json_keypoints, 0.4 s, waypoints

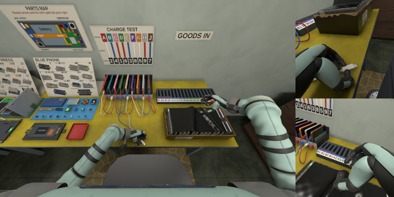R 379 -282 1015, 2 57 -82, 100 -4 0, 14, tips 14 21 90, 14 58 92, 5 37 63. L 261 30 797, -40 -40 -82, -70 71 0, 2, tips 15 -28 89, 15 -49 90, 5 -37 61. Base. Head 0 49. Camera 97 -1 1441, 62 0 -79, 0 -100 0
{"right": {"points": [376.4, -350.8, 1113.0, 362.2, -281.1, 1014.9, 396.1, -282.5, 1014.8], "thumb": [14.0, 20.6, 90.2], "index": [14.5, 57.5, 91.8], "middle": [5.3, 36.7, 62.6]}, "left": {"points": [309.4, 78.1, 896.1, 253.2, 37.9, 797.3, 269.1, 22.0, 797.4], "thumb": [15.4, -28.0, 89.3], "index": [15.3, -49.4, 90.4], "middle": [5.3, -36.7, 61.4]}, "base": [0.0, 0.0, 0.000], "head": [-0.003, 0.850]}

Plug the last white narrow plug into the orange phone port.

{"right": {"points": [376.6, -349.9, 1112.8, 362.3, -280.2, 1014.7, 396.4, -281.6, 1014.6], "thumb": [14.0, 20.5, 90.2], "index": [13.7, 57.8, 91.0], "middle": [5.3, 36.7, 63.1]}, "left": {"points": [309.8, 79.3, 901.3, 253.8, 37.2, 803.4, 268.5, 22.7, 803.4], "thumb": [17.3, -45.2, 80.4], "index": [18.3, -33.4, 81.6], "middle": [5.3, -36.7, 57.1]}, "base": [0.0, 0.1, 0.000]}
